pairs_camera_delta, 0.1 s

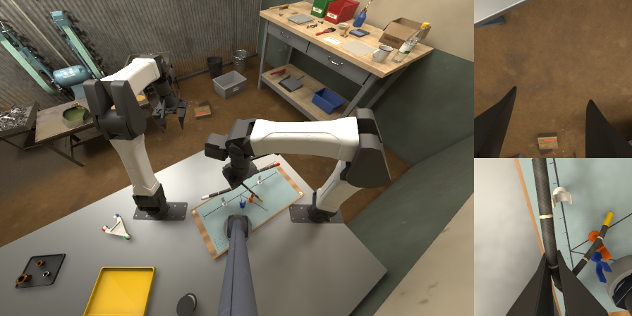R 47 62 585, 0 53 85, 53 72 -45, 11. L -283 -138 705, -1 55 84, -100 -2 0, 75. Camera 631, 0 -54 -84

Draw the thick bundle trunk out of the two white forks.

R: position x=-25 y=-29 z=+3 rotation rx=+1.9 ry=-1.7 rz=+1.7 grip=-10 | L: position x=+0 y=+0 z=+0
